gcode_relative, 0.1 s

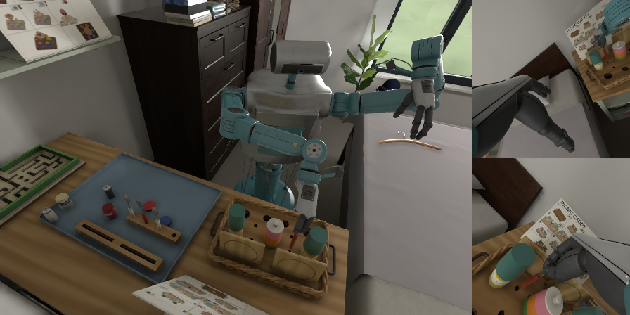R 692 -15 188, 13 -4 -99, 95 -27 14, 0, tips 15 42 124, 21 53 125, 4 53 125. L 431 320 394, 0 0 -100, -100 0 0, 96, tips 15 12 123, 21 -106 124, 4 -106 125. Base. Camera 1072 -215 778, -75 0 -66, -3 100 4

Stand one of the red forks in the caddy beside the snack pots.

T1 G91 G1 X0.1 Y0.3 Z-6.1
